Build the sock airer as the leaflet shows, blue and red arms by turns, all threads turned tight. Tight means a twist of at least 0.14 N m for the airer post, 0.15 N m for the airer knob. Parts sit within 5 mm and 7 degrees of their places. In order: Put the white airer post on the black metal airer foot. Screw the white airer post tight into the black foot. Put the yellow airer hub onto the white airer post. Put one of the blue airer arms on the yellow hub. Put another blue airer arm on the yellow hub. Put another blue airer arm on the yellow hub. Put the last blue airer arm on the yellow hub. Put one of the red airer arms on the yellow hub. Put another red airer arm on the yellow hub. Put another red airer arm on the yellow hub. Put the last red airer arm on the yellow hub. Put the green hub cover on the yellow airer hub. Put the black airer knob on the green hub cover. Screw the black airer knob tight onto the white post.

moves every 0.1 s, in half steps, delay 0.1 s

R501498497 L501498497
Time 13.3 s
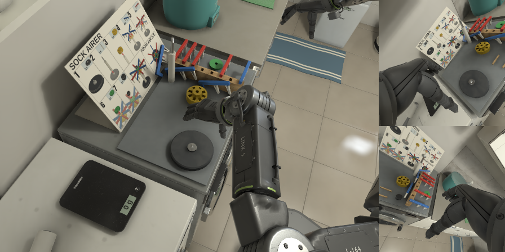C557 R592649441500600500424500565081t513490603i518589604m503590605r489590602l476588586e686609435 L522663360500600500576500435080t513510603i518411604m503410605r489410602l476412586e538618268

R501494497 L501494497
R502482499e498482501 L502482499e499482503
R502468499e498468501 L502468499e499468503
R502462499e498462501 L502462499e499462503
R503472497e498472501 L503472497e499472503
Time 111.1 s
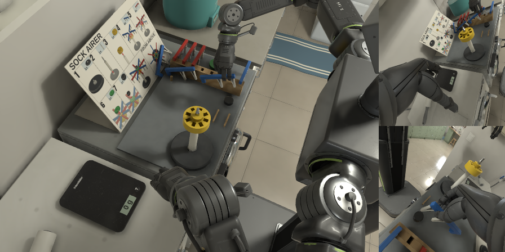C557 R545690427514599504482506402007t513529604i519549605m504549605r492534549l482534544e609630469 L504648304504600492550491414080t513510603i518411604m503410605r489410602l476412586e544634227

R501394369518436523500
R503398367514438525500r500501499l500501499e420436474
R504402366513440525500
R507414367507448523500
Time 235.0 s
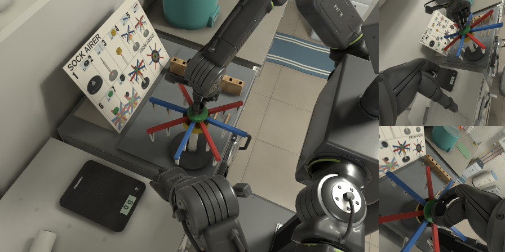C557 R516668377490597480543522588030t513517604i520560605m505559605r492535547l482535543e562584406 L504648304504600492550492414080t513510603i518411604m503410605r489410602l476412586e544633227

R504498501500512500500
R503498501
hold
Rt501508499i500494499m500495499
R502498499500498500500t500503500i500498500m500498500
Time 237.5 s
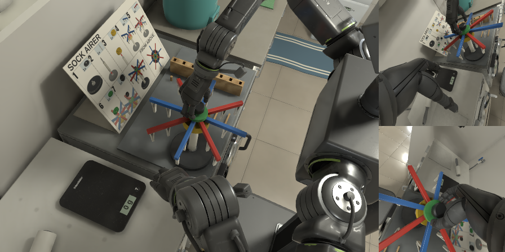C557 R516668376512597520449524417047t513510604i520569606m506570605r492534556l482533550e568609445 L504648304504600492550492414080t513510603i518411604m503410605r489410602l476412586e544633227

R508500499497356499500
R508500499498354501500e459522465
R508500499500354500500e460486448
R507498502500354500500e463452432
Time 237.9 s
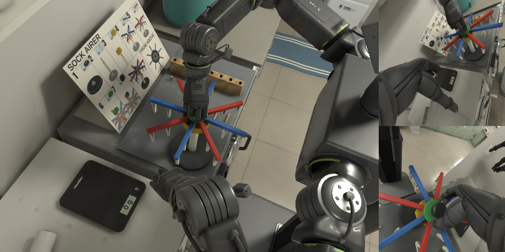C557 R517668376494597522526523406047t513510604i520569606m506570605r492534556l482533550e562615441 L504648304504600492550491414080t513510603i518411604m503410605r489410602l476412586e544633227

R507496502500364500500e469438426
R505496503500402500500e479452442
R505498503500446500500
hold
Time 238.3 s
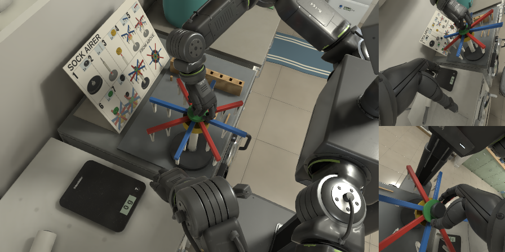C557 R517667376482597514575523438047t513510604i520569606m506570605r492534556l482533550e558607431 L504648304504600492550492414080t513510603i518411604m503410605r489410602l476412586e544633227

hold
hold
hold
Rt500505500i500495500m500495500
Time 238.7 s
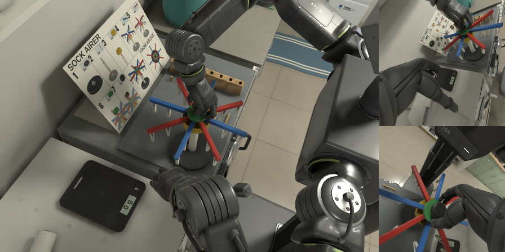C557 R517668376482597514577523440047t513510604i520569606m506570605r492534556l482533550e558607431 L504648304504600492550492414080t513510603i518411604m503410605r489410602l476412586e544633227

hold
Rt500505500i500495500m500495500
Rt500504500i500494500m500495500
Rt500501500i500494500m500495500
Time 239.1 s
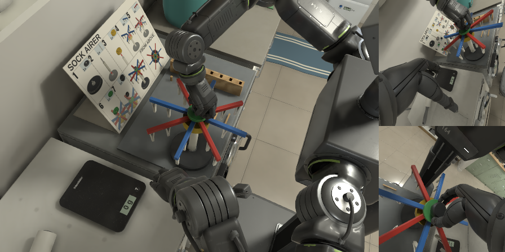C557 R517668376482597514577523440036t513514605i520562606m506563605r492534556l482533550e558607431 L504648304504600492550492414080t513510603i518411604m503410605r489410602l476412586e544633227

Rt500499500i500494500m500495500
Ri500499500m500495500
Rm500494500
Rt500503499i499496499m500499499
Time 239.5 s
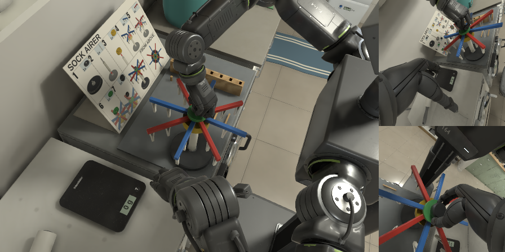C557 R517668376482597514577523440032t513514604i520559606m506559606r492534556l482533550e558607431 L504648304504600492550492414080t513510603i518411604m503410605r489410602l476412586e544633227

Rt501509499i499494499m500498499r500500499l500500499
Rt501513498i499492498m499496498r500500497l500500498
Rt501511498
R503498501500524500500t500508499i499494499r500500498l501500498
R500498500500568500500r500500498l501500498e520480515
R500498500500610500500r500500498
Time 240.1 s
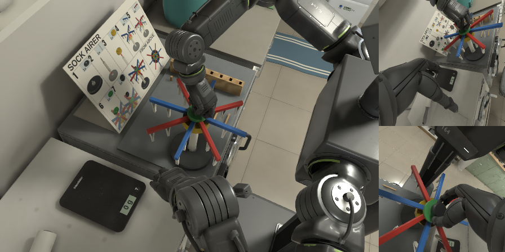C557 R517668376483597515573523435031t512515604i520558606m505558605r492534553l483533548e559606432 L504648304504600492550492414080t513510603i518411604m503410605r489410602l476412586e544633227

R498500501501634502500t501509499r500500498l500500498e545452523
R498500501501644502500t501510498i499493498m500495498r499500498l500500498e548454524
R496498501499646503500t502511498r499500498
R497498503499648503500t502512498i499492498m500494498r500500498l500500498
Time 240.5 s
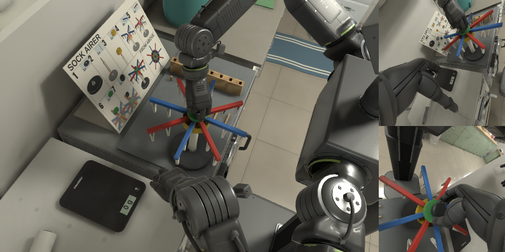C557 R516668376497597524511524404030t512515604i520558605m505558605r492534550l482533545e566599436 L504648304504600492550492414080t513510603i518411604m503410605r489410602l476412586e544633227

R497498505497648503500r500501498
R499498504497648503500l500501499e544404441
R500498506499648503500t501511498e537410427
R502498506499648503500e526424418
